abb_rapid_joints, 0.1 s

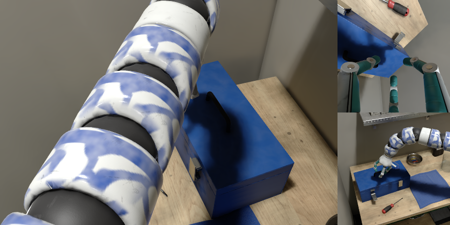R joints 10 26 -33 3 -2 -25 -48, 683 405 261, 4 38 -92, -22 91 36, 56, tips 0 -43 147, 28 16 147, -28 16 147. Torso joints 826. Camera 475 -207 841, 20 65 -73, 96 -29 0
MoveAbsJ [9.8,25.5,-33.4,2.6,-1.6,-25.1,-47.8], vmax, fine, tool0;
g_MoveTo 55.9;
Set_thumb [0.0,-42.8,146.6];
Set_index [28.2,16.3,146.7];
Set_middle [-28.2,16.3,146.7];
Set_torso [826.4];

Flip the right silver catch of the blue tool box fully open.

MoveAbsJ [13.3,23.4,-36.0,3.5,-11.4,-24.8,-50.6], vmax, fine, tool0;
g_MoveTo 34.1;
Set_thumb [0.0,-30.8,146.6];
Set_index [17.2,10.3,146.7];
Set_middle [-17.1,10.3,146.7];
